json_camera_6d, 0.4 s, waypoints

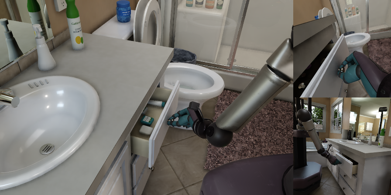R 93 88 931, -75 27 60, 37 -57 73, 1, tips 15 35 123, 16 57 124, 7 45 63, -10 41 57, -22 42 51. Camera 693, 1 -79 -62
{"arm": {"position": [0.093, 0.088, 0.931], "rotation": [-0.541, -0.773, -0.332, 0.372, -0.573, 0.730], "gripper": 0.001, "thumb": [0.015, 0.035, 0.123], "index": [0.016, 0.057, 0.124], "middle": [0.007, 0.045, 0.063], "ring": [-0.010, 0.041, 0.057], "little": [-0.022, 0.042, 0.051]}}

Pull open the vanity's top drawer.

{"arm": {"position": [0.185, 0.110, 0.904], "rotation": [-0.537, -0.776, -0.330, 0.373, -0.570, 0.732], "gripper": 0.000, "thumb": [0.020, 0.070, 0.105], "index": [0.023, 0.025, 0.106], "middle": [0.006, 0.044, 0.063], "ring": [-0.010, 0.042, 0.056], "little": [-0.021, 0.041, 0.051]}}
